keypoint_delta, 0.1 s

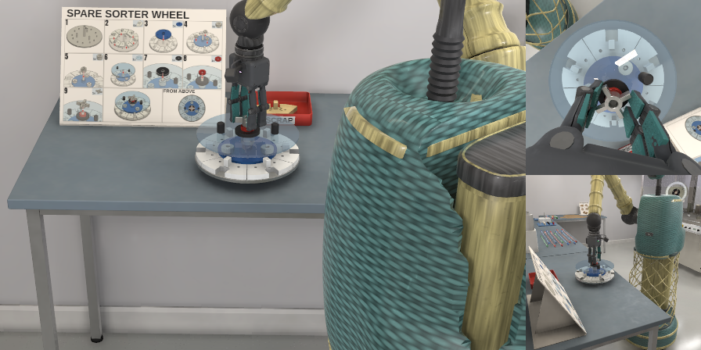R -19 829 1819, -1 100 0, -67 -1 75, 45. Base. Camera 958, 1 47 88, 100 -2 0

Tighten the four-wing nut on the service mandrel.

R500500499494500506510501496 B500500500
